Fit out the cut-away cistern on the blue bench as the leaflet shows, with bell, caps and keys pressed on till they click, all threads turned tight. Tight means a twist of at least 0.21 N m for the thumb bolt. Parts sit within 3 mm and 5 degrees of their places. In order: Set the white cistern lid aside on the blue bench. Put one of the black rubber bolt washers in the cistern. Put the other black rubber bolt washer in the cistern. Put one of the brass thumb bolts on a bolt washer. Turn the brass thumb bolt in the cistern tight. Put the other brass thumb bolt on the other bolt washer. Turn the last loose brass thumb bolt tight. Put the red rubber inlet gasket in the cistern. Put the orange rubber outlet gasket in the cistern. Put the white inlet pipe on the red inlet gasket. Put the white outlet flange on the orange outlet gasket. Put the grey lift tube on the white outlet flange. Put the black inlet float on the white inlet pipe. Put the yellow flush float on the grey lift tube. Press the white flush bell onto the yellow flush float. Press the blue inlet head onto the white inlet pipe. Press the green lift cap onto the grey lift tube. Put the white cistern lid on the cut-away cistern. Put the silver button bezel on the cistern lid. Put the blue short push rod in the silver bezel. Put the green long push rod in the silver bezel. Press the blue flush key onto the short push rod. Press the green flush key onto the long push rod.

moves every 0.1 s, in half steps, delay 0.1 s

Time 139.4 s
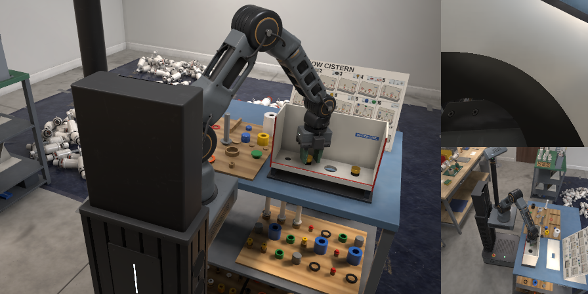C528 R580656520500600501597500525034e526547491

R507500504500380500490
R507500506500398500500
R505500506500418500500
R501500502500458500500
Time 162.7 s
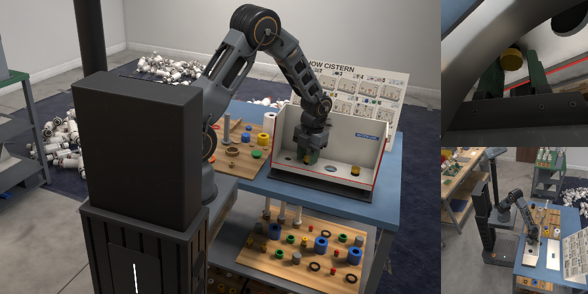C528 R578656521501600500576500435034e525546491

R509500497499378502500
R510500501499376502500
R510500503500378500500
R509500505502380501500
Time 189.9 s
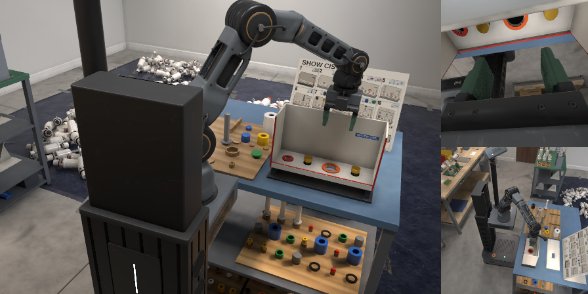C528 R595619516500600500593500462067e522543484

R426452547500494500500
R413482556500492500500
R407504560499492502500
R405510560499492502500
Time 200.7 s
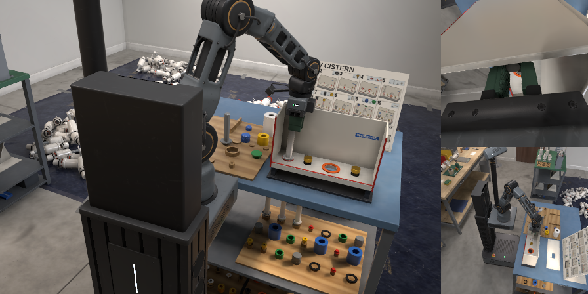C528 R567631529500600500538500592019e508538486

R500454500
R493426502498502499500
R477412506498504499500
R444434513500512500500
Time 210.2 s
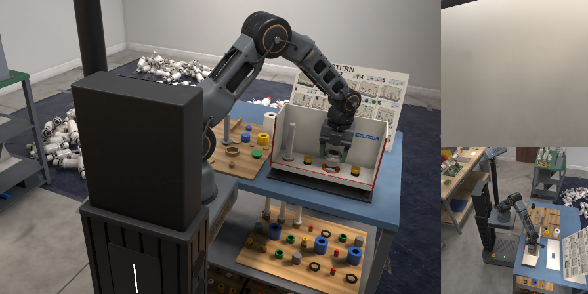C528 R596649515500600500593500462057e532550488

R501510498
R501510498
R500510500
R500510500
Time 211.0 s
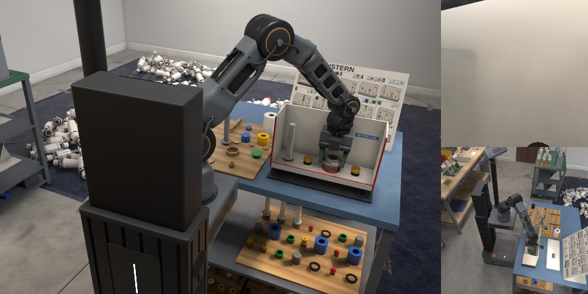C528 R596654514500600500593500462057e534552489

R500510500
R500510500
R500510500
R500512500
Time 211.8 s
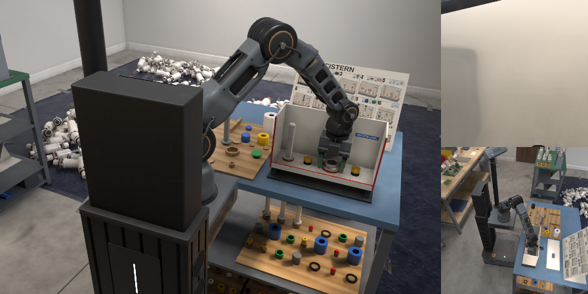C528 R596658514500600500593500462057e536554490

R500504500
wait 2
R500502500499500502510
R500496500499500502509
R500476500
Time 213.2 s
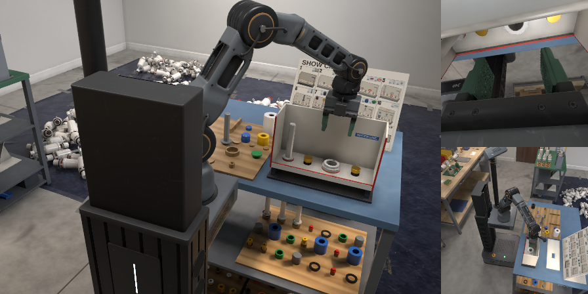C528 R594623515500600500592500462066e522543485

R419440528
R401470533
R394490535500498500500
R391500537
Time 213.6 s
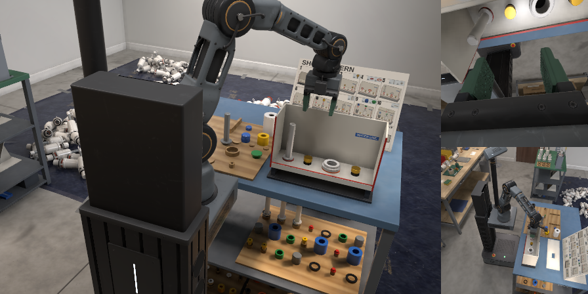C528 R577612521500600500593500462066e508537482

R391502537
R392504541
R394506548501498502471
R400510556
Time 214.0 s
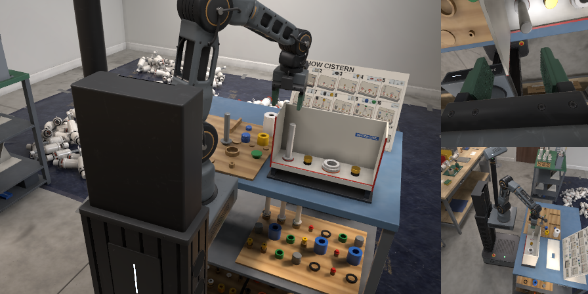C528 R555612529500600500593499463066e495534477

R406514564
R413520575
R421524583
R426526587499498502500
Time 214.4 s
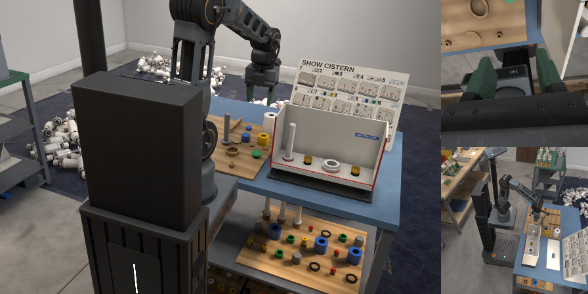C528 R536615543500600500593500464051e491533476

R428526589
R430528590502498501500
R433534587
R440552576
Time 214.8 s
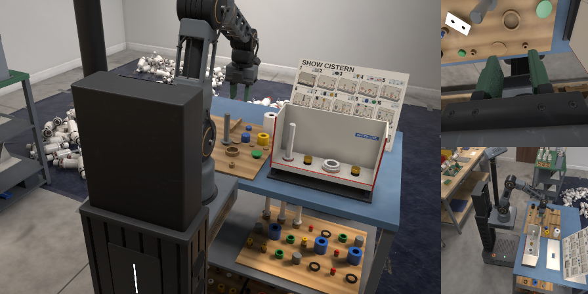C528 R521620560500600499594500465037e493535487

R450570562
R470570537
R487558517
R497534503
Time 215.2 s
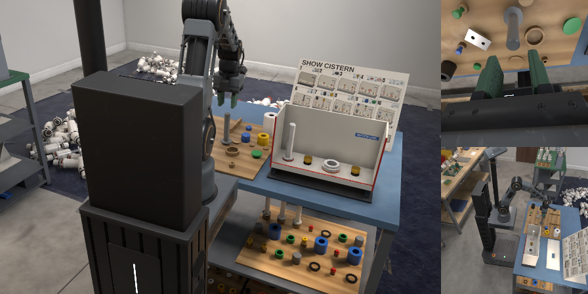C528 R512633571500600500594500465037e494539500

R500514500
hold
hold
R502514501500498500500
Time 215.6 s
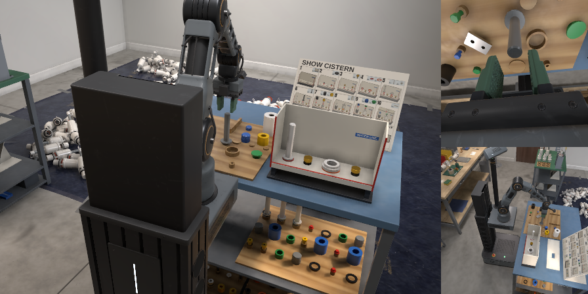C528 R512636571499600500594501465037e495540502

R502528499
R502538499
R500540500
R499538502
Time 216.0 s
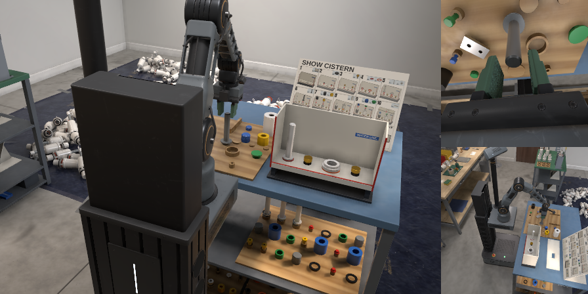C528 R512642571499600500594501466037e495541504

R500532500
hold
R500504500
R500500500
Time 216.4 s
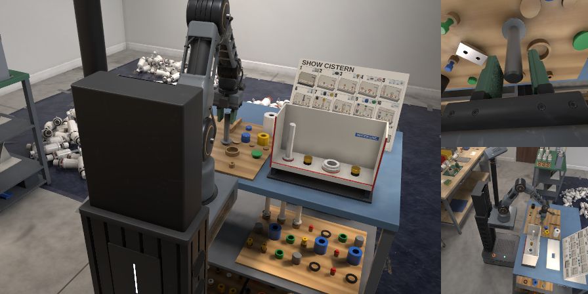C528 R512647571499600500594501466037e496543507

R500500500501500498473
hold
R500500500500500500500
R500500500
hold
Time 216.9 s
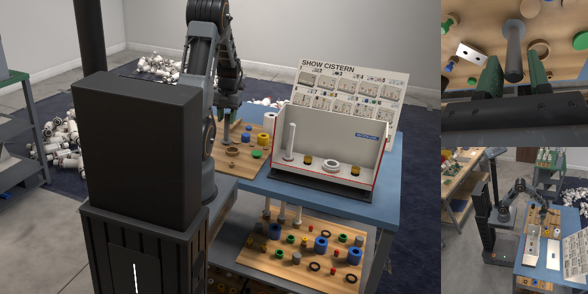C528 R512647571500600500594500466031e496543507

hold
hold
hold
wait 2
R500478500
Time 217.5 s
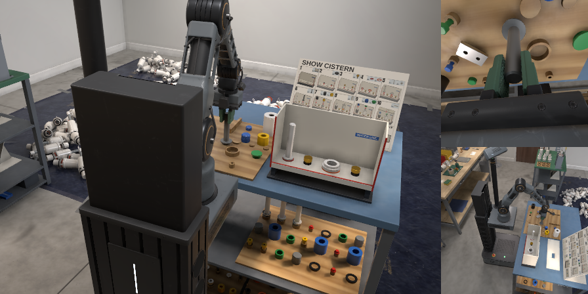C528 R512647571500600500594500466020e496543507

R504458493
R518454461
R532466426
R540474406
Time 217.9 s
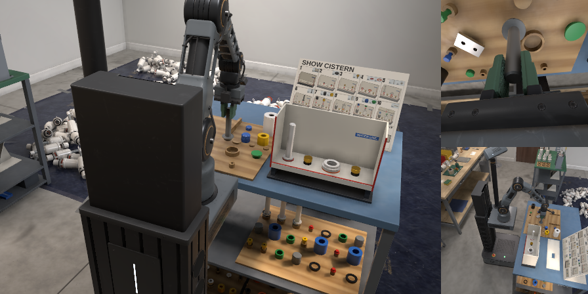C528 R515640566500600500594500466020e495540502

R542478400
R542480400498502499500
R543480398
R543482398
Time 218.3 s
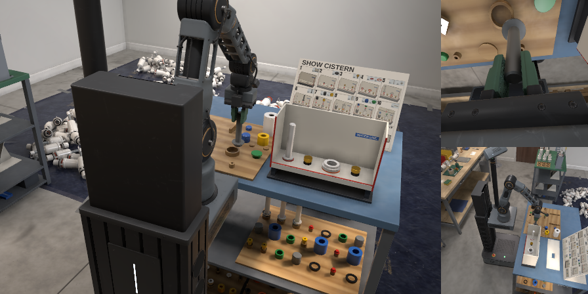C528 R524635546500600501594500465020e494535486

R543482398
R542480400
R544480400498502499500
R552482403
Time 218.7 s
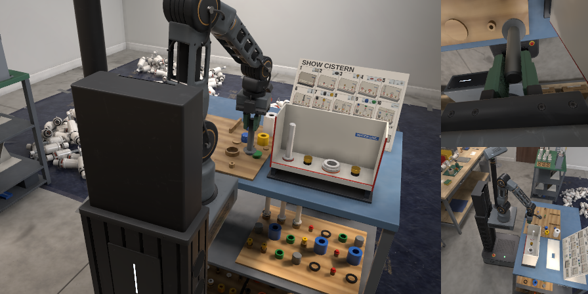C528 R532631525500600501594501465020e488533472

R561484407
R572486419
R584490433
R596494449498502499500
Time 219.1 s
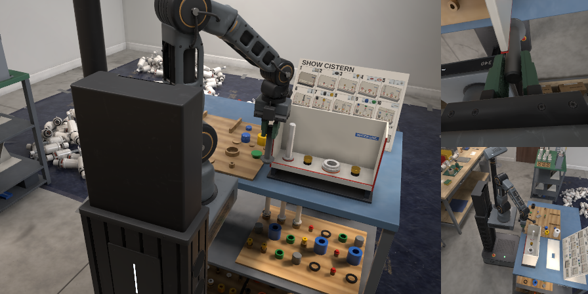C528 R546627507500600501593501464020e484533468

R604498464
R611498476
R614500490
R612500508
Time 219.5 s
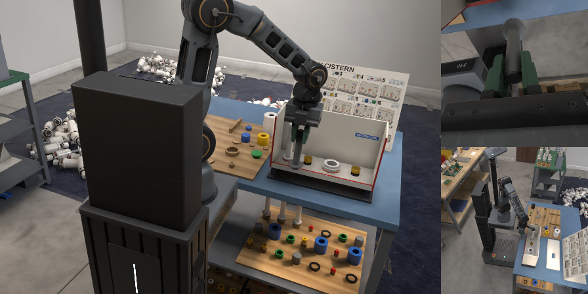C528 R567627500499600500593501463020e496534474

R608502530
R598502550501502498500
R586502563
R566500559
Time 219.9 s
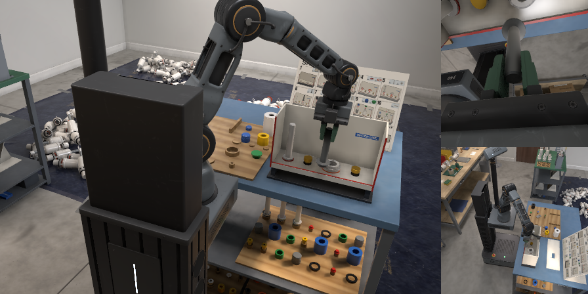C528 R588627507500600500593500463020e515539480

R545500545
R522500525
hold
hold
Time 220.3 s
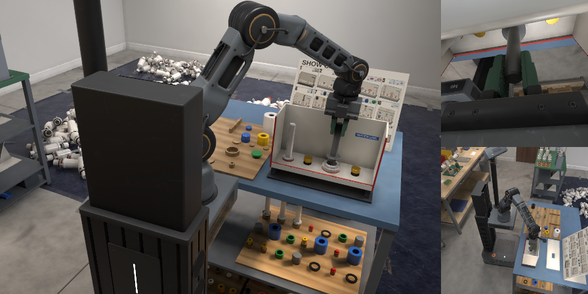C528 R596627515500600500593500463020e523544485

hold
R500502500
R500506500
R502510501
R501512502
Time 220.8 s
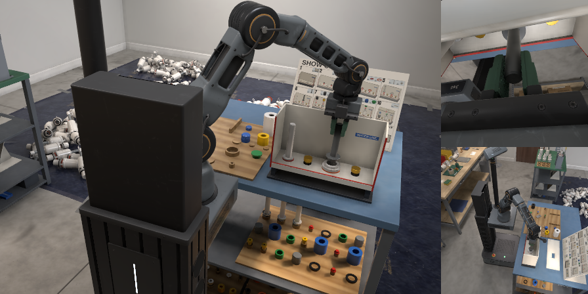C528 R596627515500600500593500463020e524544485

R501512502501500498500
R500510500
R498510499
R500510500
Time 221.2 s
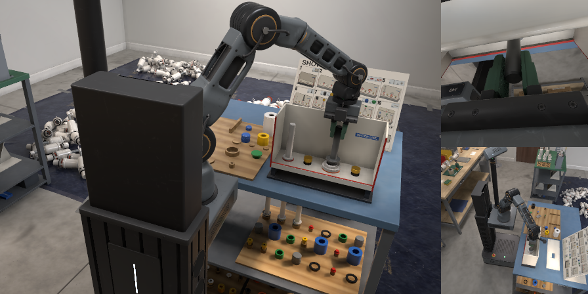C528 R596630515501600501593499463020e524544485

R500510500
R500510500
R500510500
R500510500
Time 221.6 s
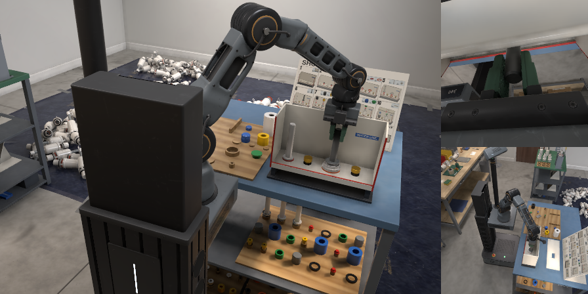C528 R596632515501600501593499463020e525545485

R500508500
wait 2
R500502500500500500510
R500498500
R500478500
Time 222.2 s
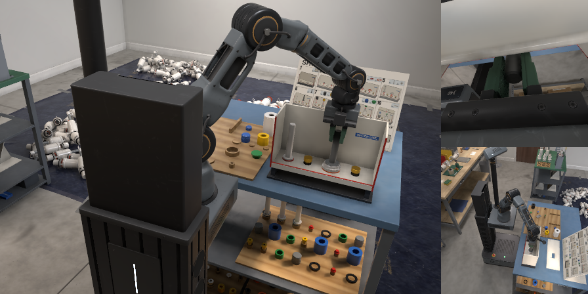C528 R596633515501600501593499463020e525545486

R500452500
R498420501
R488406505
R458424521
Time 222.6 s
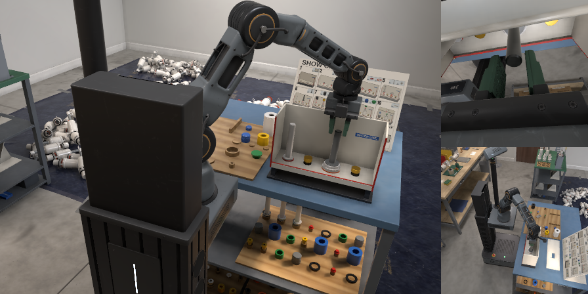C528 R596624515501600501593499463030e522543484

R425458541
R405484553
R401494554
R401500552
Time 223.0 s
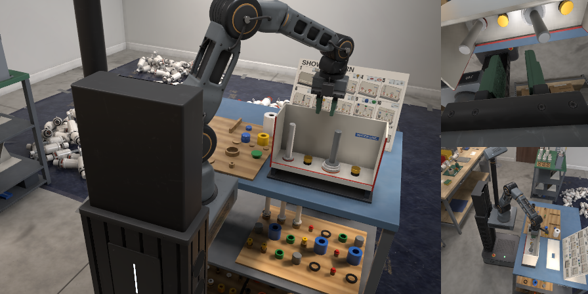C528 R583613522501600501593499463030e511538483

R399502554
R399502554
R399500554
R401500554
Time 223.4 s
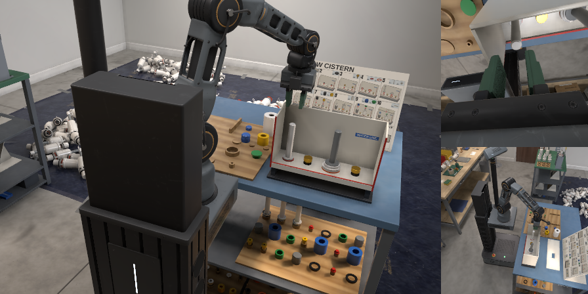C528 R562613533501600500593499462030e500535481

R398502555501500502500
R399504554
R398506549501500502534
R397512545504498501500
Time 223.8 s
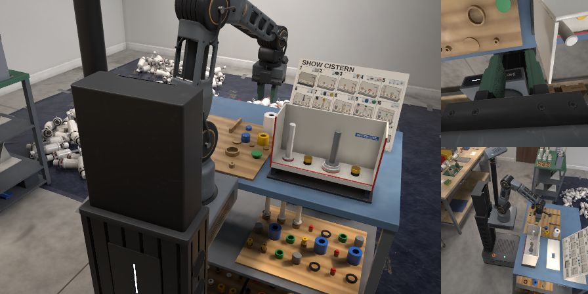C528 R541613544501600501593499462030e493534479

R394520540509498498500
R396530534516496496500
R395536530521496494500
R395540523524494495500
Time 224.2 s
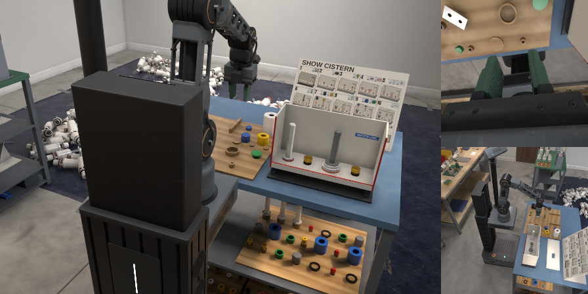C528 R519617552503600506593500464042e489533477

R394544521524494495500
R397546518524494495500
R399544518524494495500
R399544518525494493500
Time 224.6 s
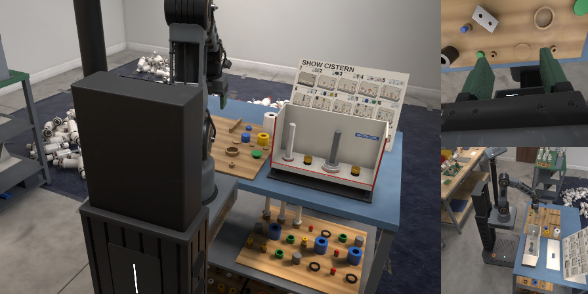C528 R497626557507597523595501467064e487533473

R396544519523494492500
R394546519523494494500
R394544519524494495500
R395544517524494495500
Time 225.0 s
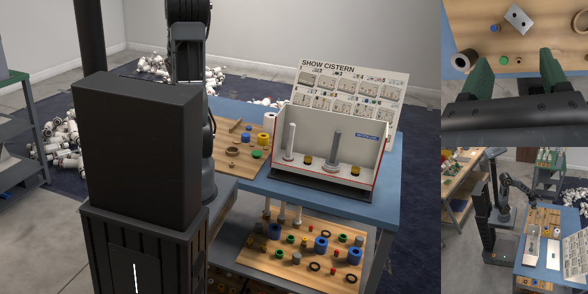C528 R476635560512592539596500471064e484533478

R395542517524492495500
R397542518522492496500
R399544516522494496500
R425544513518496497500
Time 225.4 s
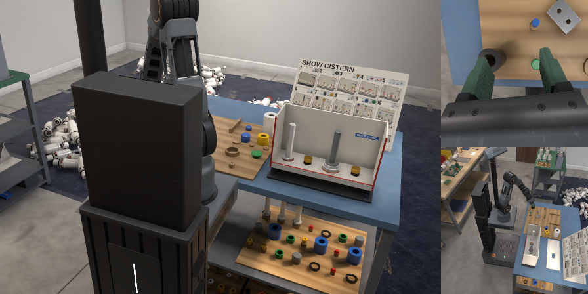C528 R455643564514583554597500475064e475536490

R456544508511496499500
R482528503
R496512501
hold
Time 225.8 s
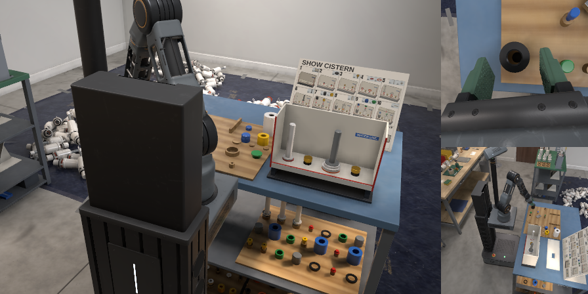C528 R444652565514578561597500477064e465541498

hold
hold
R499512502
R499526502499500498500
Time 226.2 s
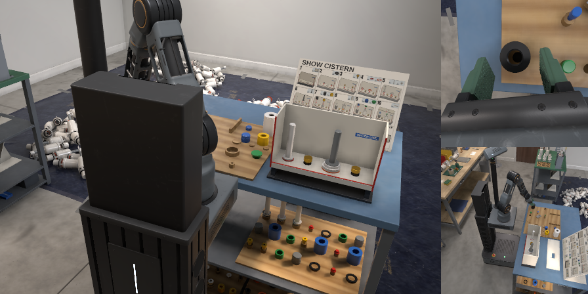C528 R444652565514578561597501477064e465541498

R499538502
R499540502
R500536500
R500528500
